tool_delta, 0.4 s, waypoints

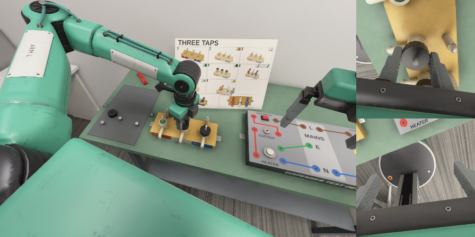R 286 256 166, 0 100 0, 90 0 -43, 110. L 20 460 335, 0 100 -1, 62 1 79, 40. Base. Head 25 52. Camera 544, 0 79 61, 100 0 0

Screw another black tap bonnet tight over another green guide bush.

R500499500500500500500 L500501498500500500490 B500500500 E498499
